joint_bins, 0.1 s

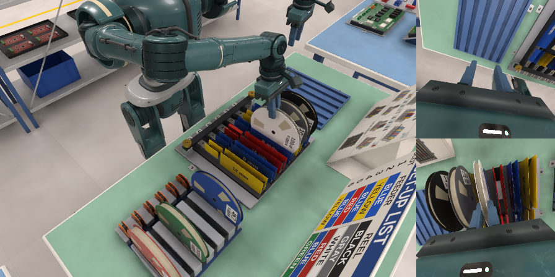R joints 107 7 -107 93 -89 73 -95, 466 38 172, 25 1 -97, 0 -100 -1, 11. L joints 105 87 -91 127 98 -101 47, 321 363 218, 1 1 -100, 11 -99 -1, 40. Torso joints 497. Base. Camera 733 -545 757, -44 48 -76, 73 68 1

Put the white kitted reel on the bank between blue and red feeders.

128 128 128 128 128 128 128 48 128 128 128 128 128 128 128 92 128 128 128 128
